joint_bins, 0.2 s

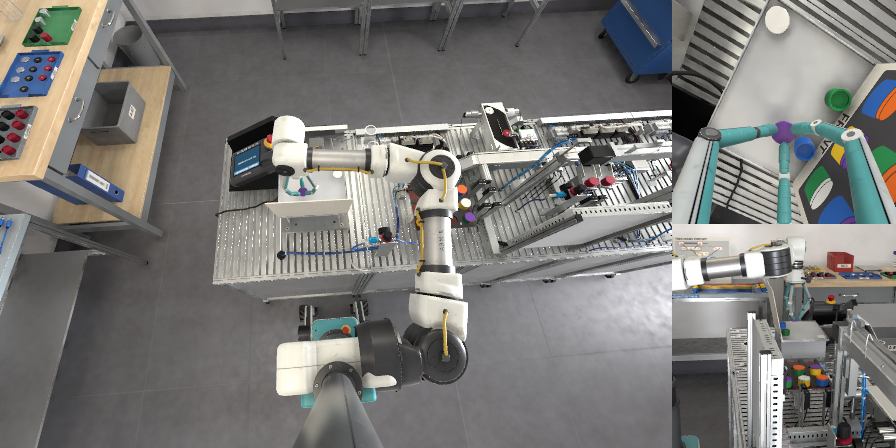R joints 103 14 -90 98 98 -91 -96, 565 75 138, 1 0 -100, -100 1 -1, 21, tips 0 -17 198, 15 8 199, -15 9 199. Torso joints 291. Camera 108 -9 978, 36 -3 -93, -8 -100 0

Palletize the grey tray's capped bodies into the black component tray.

128 127 128 143 128 130 143 10 128 130 128 126 126 127 130 127 127 128
